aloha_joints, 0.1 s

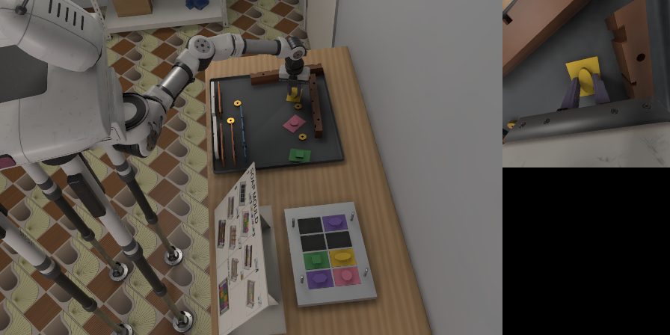R joints -56 93 118 55 71 68 -60, 807 345 24, 1 1 -100, 90 -43 1, 23. Torso joints 684. Base. Camera 445 -861 1336, 7 56 -82, 97 -23 -7
[-0.975, 1.624, 2.068, 0.967, 1.236, 1.187, -1.044, 0.21, 0.684, 0.000, 0.000, 0.000]

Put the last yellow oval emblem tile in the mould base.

[-0.979, 1.634, 2.064, 0.976, 1.233, 1.194, -1.047, 0.14, 0.684, 0.000, 0.000, 0.000]
